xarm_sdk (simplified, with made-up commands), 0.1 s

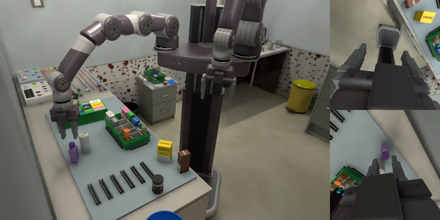R 554 -437 148, 6 2 -100, 35 -94 0, 36. L 335 100 299, 0 0 -100, 0 -100 0, 94. Base. Camera 1185 134 718, -83 -24 -50, -28 96 2
right.set_servo_cartesian([553.8, -436.6, 147.6, -180.0, -3.8, 20.3])
right.set_gripper_position(322)
left.set_servo_cartesian([335.3, 100.0, 298.8, -179.9, 0.1, 0.0])
left.set_gripper_position(850)
base.move(0.0, 0.0, 0.0)

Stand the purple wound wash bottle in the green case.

right.set_servo_cartesian([554.5, -436.9, 143.0, -180.0, -3.8, 20.5])
left.set_servo_cartesian([335.6, 99.9, 298.7, -179.9, 0.1, 0.0])
base.move(0.1, 0.1, 0.0)
